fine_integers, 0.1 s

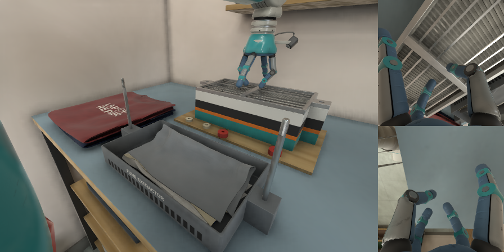R 398 -115 229, 0 0 -100, 80 -61 0, 20, tips 0 -20 123, 75 0 122, 0 14 124, -32 0 123. L 626 311 134, 0 0 -100, 10 -99 0, 29, tips 0 21 123, 93 0 112, 0 -22 123, -96 0 108. Base. Head 47 27. Camera 140 67 252, 61 65 -45, 73 -68 0
39777,-11545,22924,-28148,-13943,-60,2005,0,-1957,12315,7538,0,12201,0,1388,12362,-3169,0,12309,62567,31065,13386,31374,1594,-70,2940,0,2126,12329,9252,0,11177,0,-2155,12300,-9599,0,10820,0,0,0,8202,4703

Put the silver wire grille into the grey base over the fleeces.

39784,-11524,22920,-28146,-13947,-60,2060,0,-1966,12315,7504,0,12216,0,1403,12327,-3159,0,12314,62564,31013,12895,31376,1585,-71,2998,0,2143,12333,9653,0,10789,0,-2120,12307,-9545,0,10890,8,0,0,8174,4710
